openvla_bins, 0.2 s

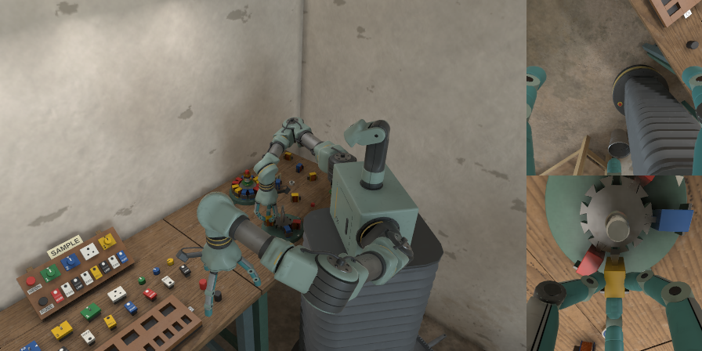R 17 174 1682, 3 83 55, -21 55 -81, 18, tips 0 -18 147, 16 10 147, -13 8 146. L -97 274 1004, 2 83 55, -61 -43 67, 142, tips 0 82 147, 71 -41 147, -71 -41 147. Base. Camera 1159, -2 -84 -55

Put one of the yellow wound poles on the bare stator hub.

129 131 129 128 128 128 6 128 128 128 128 128 128 128 128 128 128 128 128 128 128 128 255 128 128 128 128 128 128 128 128 128 128 128 128
